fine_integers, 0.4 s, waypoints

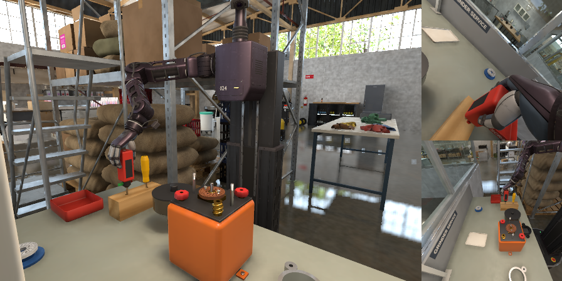R 485 -195 186, 0 0 -100, 100 2 0, 36, tips 13 12 105, 19 61 106, 4 61 106, -11 60 102, -23 55 92. Base. Camera 904 507 409, -78 -60 -18, -61 79 0
48510,-19480,18609,-21976,-22433,30,3606,1339,1245,10477,1851,6111,10579,374,6112,10552,-1083,6028,10231,-2308,5450,9180,0,0,0

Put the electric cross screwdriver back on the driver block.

48451,-19376,18099,-21974,-22436,14,2199,1340,2045,10327,1801,5561,10479,374,5762,10452,-1033,5926,10229,-2302,5443,9180,-3,3,1
